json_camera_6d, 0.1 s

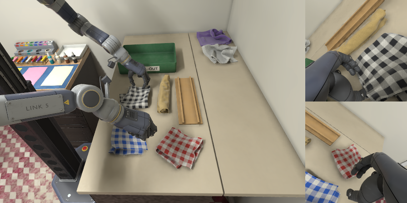R -41 104 636, 6 64 77, 100 -6 -3, 32, tips 15 23 125, 24 70 126, 6 70 125, -10 41 66, -22 40 59. L -71 -89 980, 4 71 70, -98 -11 17, 41, tips 15 -19 124, 23 -74 125, 6 -74 125, -10 -40 66, -22 -39 59. Base. Camera 641, -7 -72 -70
{"right": {"position": [-0.041, 0.104, 0.636], "rotation": [-0.028, -0.767, 0.641, 0.998, -0.060, -0.028], "gripper": 0.032, "thumb": [0.015, 0.023, 0.125], "index": [0.024, 0.070, 0.126], "middle": [0.006, 0.070, 0.125], "ring": [-0.010, 0.041, 0.066], "little": [-0.022, 0.040, 0.059]}, "left": {"position": [-0.071, -0.089, 0.980], "rotation": [-0.198, 0.694, -0.693, -0.979, -0.109, 0.170], "gripper": 0.041, "thumb": [0.015, -0.019, 0.124], "index": [0.023, -0.074, 0.125], "middle": [0.006, -0.074, 0.125], "ring": [-0.010, -0.040, 0.066], "little": [-0.022, -0.039, 0.059]}, "base": [0.000, 0.000, 0.000]}

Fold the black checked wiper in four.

{"right": {"position": [-0.041, 0.104, 0.636], "rotation": [-0.028, -0.767, 0.641, 0.998, -0.060, -0.028], "gripper": 0.032, "thumb": [0.015, 0.022, 0.124], "index": [0.024, 0.070, 0.126], "middle": [0.006, 0.071, 0.126], "ring": [-0.010, 0.041, 0.066], "little": [-0.021, 0.040, 0.059]}, "left": {"position": [-0.072, -0.089, 0.979], "rotation": [-0.193, 0.695, -0.692, -0.980, -0.103, 0.171], "gripper": 0.040, "thumb": [0.015, -0.018, 0.124], "index": [0.024, -0.075, 0.125], "middle": [0.006, -0.074, 0.125], "ring": [-0.010, -0.041, 0.066], "little": [-0.021, -0.039, 0.059]}, "base": [0.000, 0.000, 0.000]}
